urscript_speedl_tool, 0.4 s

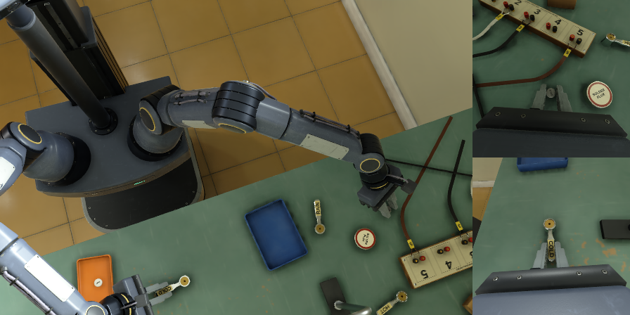R -174 1088 -11, 57 78 26, 42 0 -91, 14. L 393 1083 189, 45 78 -42, -69 0 -72, 20. Base. Camera 1109, 0 96 29, 100 0 0

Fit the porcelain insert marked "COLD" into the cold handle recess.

speedl(in_tool([0.000, 0.000, 0.000, 0.00, 0.00, 0.00]), a=5) # right
rq_move(255) # right
speedl(in_tool([0.014, 0.123, -0.120, -0.33, 0.00, 0.39]), a=5) # left
rq_move(212) # left
set_base([0.000, 0.000, 0.000])
